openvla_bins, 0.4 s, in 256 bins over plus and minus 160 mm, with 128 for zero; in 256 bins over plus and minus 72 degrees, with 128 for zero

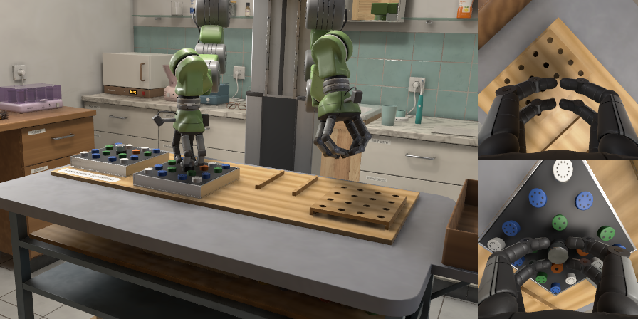R -132 17 1301, -3 97 24, -38 -23 90, 21, tips 19 -19 130, 18 18 130, -18 18 131, -18 -18 130. L 237 -3 1128, 9 99 -13, -95 5 -30, 2, tips 18 9 130, 18 -9 130, -18 -10 131, -18 9 131. Base. Camera 390, 3 -97 -24

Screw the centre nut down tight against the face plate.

128 128 128 130 71 114 18 128 133 128 128 122 128 128 123 128 128 134 128 128 128 128 128 128 128 5 128 128 128 128 128 128 128 128 128 128 128 128 128 128 128
